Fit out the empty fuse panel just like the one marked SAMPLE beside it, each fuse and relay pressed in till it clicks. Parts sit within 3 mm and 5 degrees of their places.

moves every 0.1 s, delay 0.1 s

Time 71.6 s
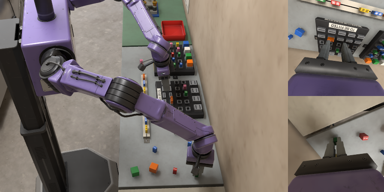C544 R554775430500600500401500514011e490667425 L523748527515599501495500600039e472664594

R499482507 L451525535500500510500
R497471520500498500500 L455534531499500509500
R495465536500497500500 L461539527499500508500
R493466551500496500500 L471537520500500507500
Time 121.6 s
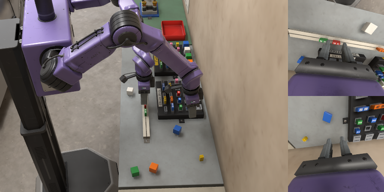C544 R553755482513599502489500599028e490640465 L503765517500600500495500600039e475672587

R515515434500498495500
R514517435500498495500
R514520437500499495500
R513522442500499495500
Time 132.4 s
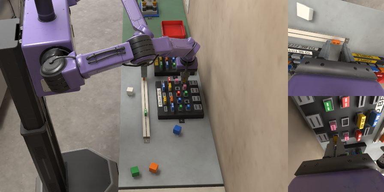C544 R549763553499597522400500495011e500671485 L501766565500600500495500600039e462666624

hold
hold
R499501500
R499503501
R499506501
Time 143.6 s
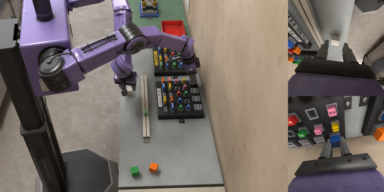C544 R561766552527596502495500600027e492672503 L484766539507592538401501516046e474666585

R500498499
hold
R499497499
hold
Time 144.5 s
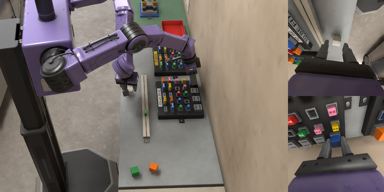C544 R561766551525597501495500600035e492671503 L485768540507592538401500517046e474667585

R499500500500500500500 L501519507
R500491501 L500514504
R499479500500499500500 L500508502500501500460
R498463494500497500500 L500503500500500500460
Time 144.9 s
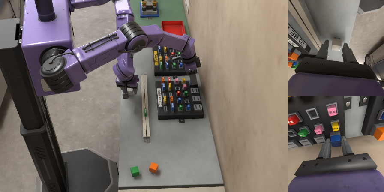C544 R561764552525597501495500600035e492669502 L485774541507592538402500519037e474670585

R494452486500493500500 L499501500500500500463
R489449473500490500500
R484452460500487500511
R479461450500485500500e491441450
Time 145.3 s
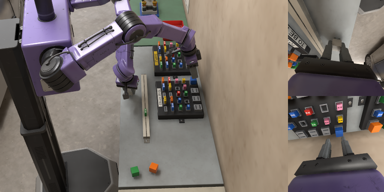C544 R559750546526597503488500599035e491657498 L485774541507592538402500519027e475670585

R476468443500484501500 L500499500
R475476440500484501500 L502491500500503500500
R474482438500484501500 L506480499500507500500
R473487436500484501500 L515470499500513500500
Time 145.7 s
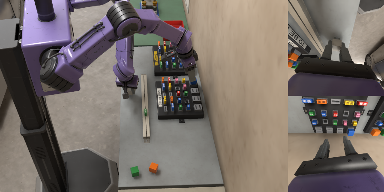C544 R552740528525596508471500596046e487639482 L485773541508592538402500520027e474670585

R472491436500484501500 L525466499500518500500
R472494435500484501500 L536468499500522500500
R472497435500484501500 L543472499501523500500
R473500434499484501500e479495432 L548478499501524500500
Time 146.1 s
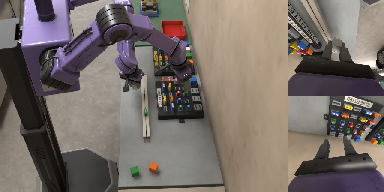C544 R542737505523596513453500588046e481629457 L495761541516592535409500542027e472661588

R473502434499484500500 L551482498500524500500
R472505434499484500500 L552486498500525500500
R472507435500484500500 L552489498500524499500
R472510436500484501500 L552492498500524499500
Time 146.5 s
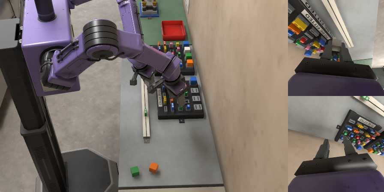C544 R535737486521596516440500580046e475629440 L510757541523592531422499562027e472659589

R472512436499484501500 L553494498500524499500
R473515438499485501500 L552496498500524500500
R473517441499485501500e469508469 L550498498500523500500
R474520442500485501500e479490496 L550499498500523499500
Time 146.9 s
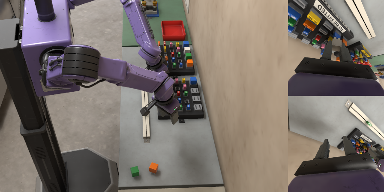C544 R526741464518596520425500567046e461636417 L529755540531592522444499583027e472662589

R474522441499484501500e488481513 L550501498499524499500
R476526440499485500500e495488510 L552502498499524499500
R477530440499485500500e498501498 L552504498499524500500
R479537446499485500500e504513489 L552507496500524500500
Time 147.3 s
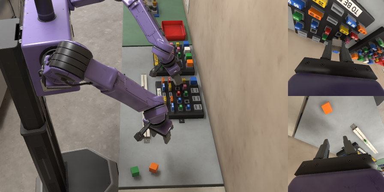C544 R518749445513597522415500553046e458632419 L545755539536592513467500594027e474668588

R481544452499485500500e511520486 L550510495500524499500
R486544466499487500500e515524487 L542515497500521499500
R491539479499490500500e515524488 L532518498500516499500
R495526490e511518492 L519516500499510499500
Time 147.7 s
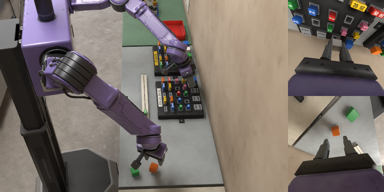C544 R513763432510597524408500540046e461640414 L560759538538592504491499600027e475679584

R497514497500497500500e507510496
hold
R499501500
hold
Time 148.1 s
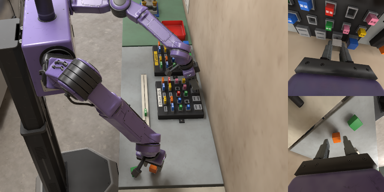C544 R512766431509597524407500537046e463642413 L562762538539592502495500600027e475682582

hold
L500502500
L500504500
L500508500
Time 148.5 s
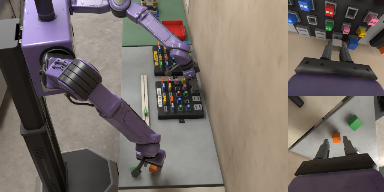C544 R512766431509597524407500537046e463642413 L562762538539592502495500600027e475683582

L500511500
L500515500
L499518500
L499522500
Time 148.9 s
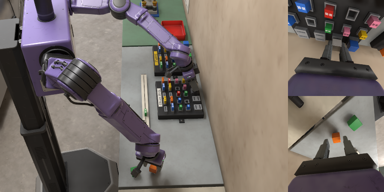C544 R512766431509597524407500537046e463642413 L562765538540592502495500600027e475685581

L499525500
L499525500
L499520500
L499510500
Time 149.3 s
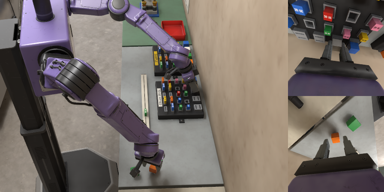C544 R511766431510597524407500537046e463642413 L562766538541591502495500600027e475686581

L499500500
L499498500
hold
hold
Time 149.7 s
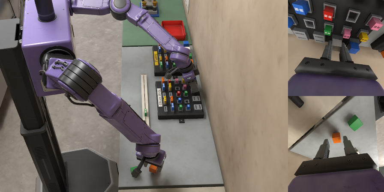C544 R513767431509597524407499537046e463642413 L562766538539592502495500600027e475685582

hold
hold
hold
R500509505 L499499500500501500510
R501517508500499500500 L499500500500501500508
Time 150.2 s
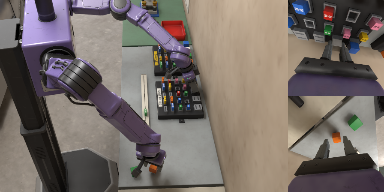C544 R513766431509597524407499537046e463642413 L562766538539592502495500600027e475685581

R501521509
R502519507 L500500500500500501500
R502513504 L500492500
R500508502500500499460 L499480499
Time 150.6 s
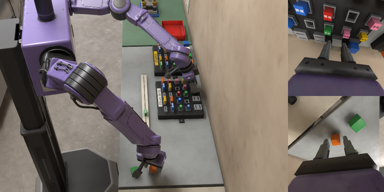C544 R513773434509597524407499536046e468647413 L562766538539592502495500600035e475685581

R500503501500500499460 L496463498
R499501500500500499460 L490451496500500501500
R499500500500500500490 L478449489500500503500
R500500500500500500490 L465455481500500504504
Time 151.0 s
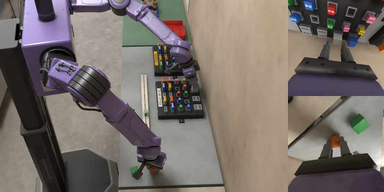C544 R513774434510597524407500536027e468647413 L560754537538592502495500600035e475675585

R500500500500500500490 L452469473500500505500
R500499500 L444484469500500505500
R501491502500502500500 L440498467500500505500e495476498
R504481506500505500500 L439509467500500505500
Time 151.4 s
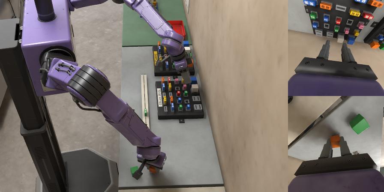C544 R513774434509597524407500536027e468647413 L548744530535594501495500600039e474667587

R512470519500511500500 L439517467500500505500
R521465532500516500500 L440522468500500505500
R529466545500521500500 L441526468500500505500
R535471552500523500500 L444529470500500505500
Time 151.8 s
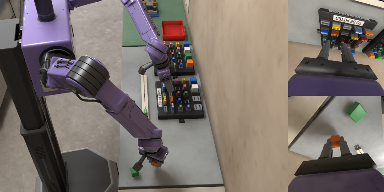C544 R516766439512597523411500545027e468641418 L528748519530595502495500600039e473662585

R537477557500524500500 L447533471500500505500
R538482559500524500500 L451534473499500505500
R538486560500524500500 L461533479499500504500
R538489561501524500500 L472528485499500503500
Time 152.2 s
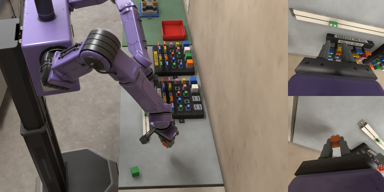C544 R529757458518597518428500570027e478632442 L509760508524597501495500600039e473666577

R539491561501524500500 L485518492
R539493561501524500500 L493509496
R539495561500524499500
R539497561500524499500
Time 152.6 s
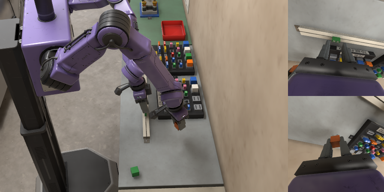C544 R540755475521597513447500585027e483631458 L504766506523597501495500600039e474669575

R538500562500524499500
R538503561501523499500
R537508559501523499500
R534513555501522500500
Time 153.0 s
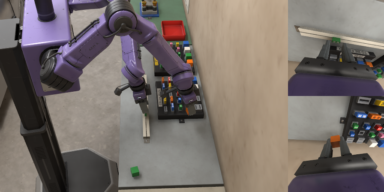C544 R553754495524597507471501596027e486637482 L504766506522597501495500600039e474669575

R526518543500518500500e507538538
R517521529500512499500e508531521
R509516515500507499500 L500500500
hold
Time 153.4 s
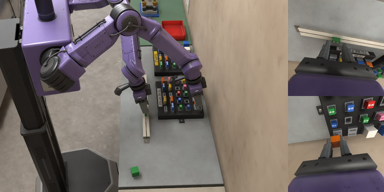C544 R562760510525597502492500600027e488649496 L504766506522597501495500600039e474669575

hold
hold
hold
R500501499
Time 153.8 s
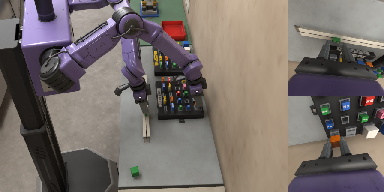C544 R563762512526597501495500600027e489652497 L504766505523597501495500600039e474669575

R499503498
R499507498
R499511499
R500515500
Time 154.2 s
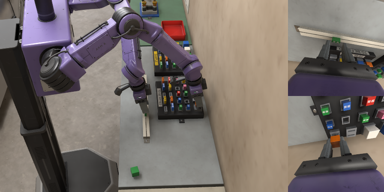C544 R563763511526597501495500600027e489653497 L504766506522597501495500600039e474669575

R500517500
R500521500
R500523500
R500523499
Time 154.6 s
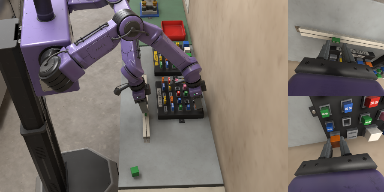C544 R563765511527596501495500600027e490654497 L503765506523597501495500600039e474669575

R500518499
R500509499
R500499499
R500497499
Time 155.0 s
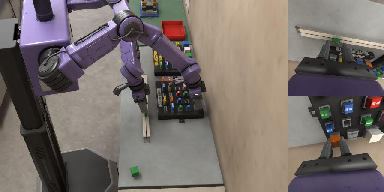C544 R563766511527596501495500600027e490655497 L503765506523597501495500600039e474669575

hold
hold
hold
hold
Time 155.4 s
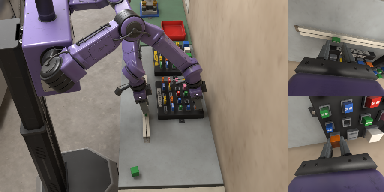C544 R563766511525597501495500600027e490654497 L504766506522597501495500600039e474669575

hold
R500498500500500500510 L500508499
R500500500500500500508 L499516499
L499520499
R499501500 L499518500
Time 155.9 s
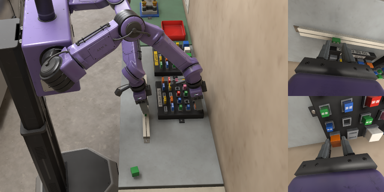C544 R563766511525597502495500600035e490654497 L504768505522597501495500600039e474672574

R500492500 L501512500e502514501
R499480499 L501507500500500500461e502513504
R495464495500499500500
R488453489500498500500 L499501500
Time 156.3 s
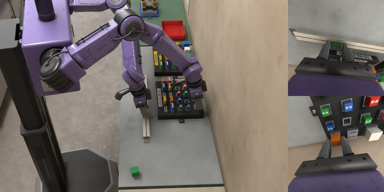C544 R563763511525597501495500600035e488651496 L504772505522597501495500600028e474675575

R478452478500497501500
R468458466500496502511
R460470457500496503500
R456480452500495503500 L499500500
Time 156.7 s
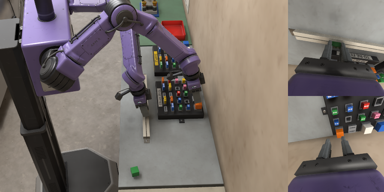C544 R556748504525597502492500600046e481635489 L504772505523597501495500600028e475676575

R453489450499495503500 L499493500
R452496448499495503500 L501484500
R451500448499496502500 L506471501
R450504448500496502500 L514463502
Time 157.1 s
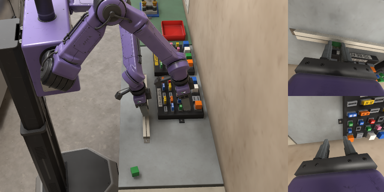C544 R542744487522597503486500599046e475625477 L504770505522597501495500600028e474673576

R450507448500496503500 L528463503
R451509449500496503500 L540470504
R452511449499496503500 L549483504
R453513449499496503500 L550495505
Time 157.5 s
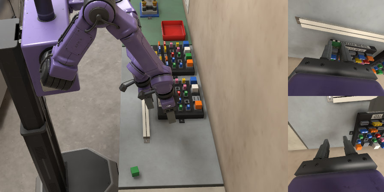C544 R526746471520598504482499598046e470621464 L513759506522597501495500600028e474670577

R452515449499495503500 L540506504
R452516449499495502500 L527512503
R452518450499495502500 L513511502
R453519450499496502500
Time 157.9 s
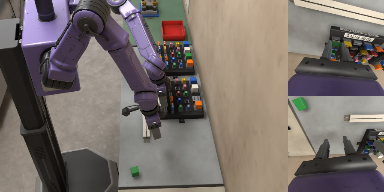C544 R511751454518598505477500597046e466620449 L526760508522598501495500600028e474675574

R453521450499496502500 L501502500
R454522451499496503500
R456524452499496502500
R459526455498496502500
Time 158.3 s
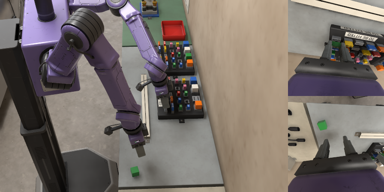C544 R498756440516599505472499596046e463622438 L526761508522597501495500600028e474676574

R466526464498497502500
R475523473
R486515484
R493508492
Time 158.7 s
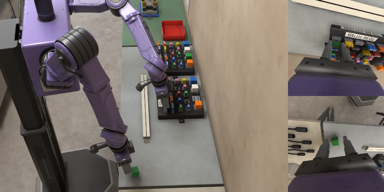C544 R486764428514599505469499595046e461628427 L526761507522597501495500600028e474676574

hold
L500500501
hold
hold
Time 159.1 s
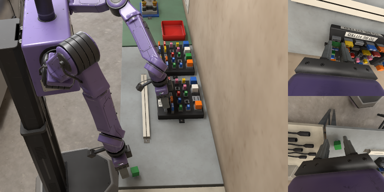C544 R485766426513599504469500595046e462630425 L526761508522597501495500600028e474676574

L500501500
L501503500
L501508500
L500512500
L499515500
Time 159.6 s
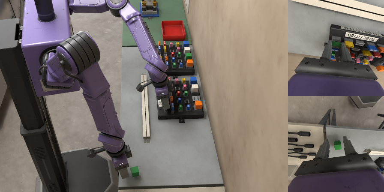C544 R485766426513599504469500595046e462629425 L527763508522597501495500600028e474677573

L499516500
L499519500
L499521500
L499521500
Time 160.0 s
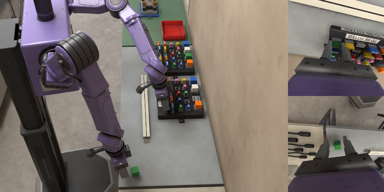C544 R484766426514599504469500595046e462629425 L527765508524597501495500600028e474678573

L500519500
L499508500
L499500500
L499498500
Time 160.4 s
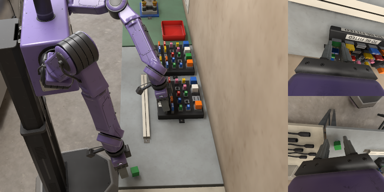C544 R484766426513599504469500595046e462630425 L527766508524597501495500600028e474679573

hold
hold
R499499500500499500500
hold
